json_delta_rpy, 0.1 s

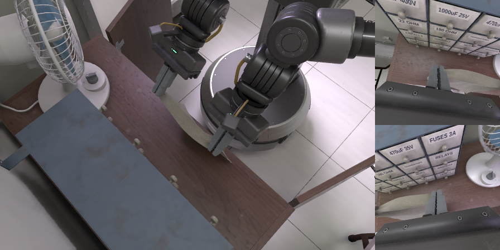R 609 44 997, 67 -3 -74, -4 -100 0, 1. L 621 233 997, 53 -2 -85, -4 -100 0, 4. Camera 822 365 1642, -28 -30 -91, -71 70 -2

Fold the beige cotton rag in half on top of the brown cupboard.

{"right": {"position": {"x": 13.8, "y": 0.3, "z": 8.3}, "rotation": {"roll": -0.3, "pitch": -0.6, "yaw": 0.9}, "grip": 0.02}, "left": {"position": {"x": 11.3, "y": 0.6, "z": 8.3}, "rotation": {"roll": 0.0, "pitch": -0.1, "yaw": 0.8}}}
